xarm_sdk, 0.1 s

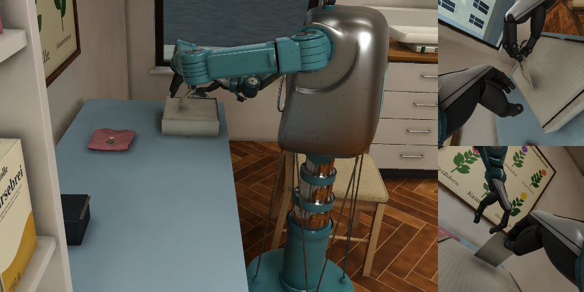R 534 -101 149, 78 36 -52, 50 15 85, 0, tips 15 43 122, 21 54 124, 4 56 124. L 582 -11 154, 31 8 -95, -37 93 -5, 39, tips 15 -20 124, 21 -74 125, 4 -74 125. Base. Camera -155 1398 710, 32 -84 -44, -92 -38 5
right.set_servo_cartesian([533.9, -101.2, 149.4, 121.4, -3.4, 112.7])
right.set_gripper_position(0)
right.move_thumb(15.3, 43.1, 122.1)
right.move_index(20.5, 53.7, 124.3)
right.move_middle(4.0, 56.3, 123.9)
left.set_servo_cartesian([582.0, -11.0, 154.3, -177.1, 18.4, -157.1])
left.set_gripper_position(349)
left.move_thumb(14.9, -19.7, 124.2)
left.move_index(21.4, -74.0, 125.3)
left.move_middle(4.3, -74.3, 125.1)
base.move(0.0, 0.0, 0.0)

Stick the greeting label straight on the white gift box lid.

right.set_servo_cartesian([534.8, -100.9, 148.4, 121.4, -3.4, 112.8])
right.move_thumb(16.4, 48.4, 120.2)
right.move_index(20.2, 47.1, 121.5)
right.move_middle(4.2, 54.7, 123.2)
left.set_servo_cartesian([582.8, -12.9, 154.3, -177.1, 18.4, -157.1])
left.set_gripper_position(348)
left.move_thumb(14.8, -19.9, 124.2)
left.move_index(21.4, -73.9, 125.3)
left.move_middle(4.3, -74.2, 125.1)
base.move(0.0, 0.3, 0.0)
